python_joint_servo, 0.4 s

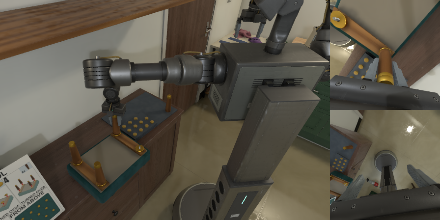R joints 159 8 -123 113 -40 55 -160, 381 -69 581, 0 0 -100, 0 -100 0, 110. L joints 66 105 -98 113 -58 -6 -104, 207 622 175, 0 0 -100, 35 94 0, 32. Torso joints 876. Base. Camera -652 525 970, 76 -14 -64, -14 -99 6
right.servo_j([2.780, 0.144, -2.141, 1.976, -0.703, 0.962, -2.791])
right.gripper.move(0.110)
left.servo_j([1.144, 1.827, -1.708, 1.977, -1.018, -0.110, -1.819])
left.gripper.move(0.032)
torso.move(0.876)
base.move(0.000, 0.000, 0.000)

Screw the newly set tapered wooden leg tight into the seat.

right.servo_j([2.782, 0.145, -2.140, 1.976, -0.704, 0.964, -2.791])
left.servo_j([1.080, 1.827, -1.664, 1.980, -0.998, -0.102, -2.676])
left.gripper.move(0.043)
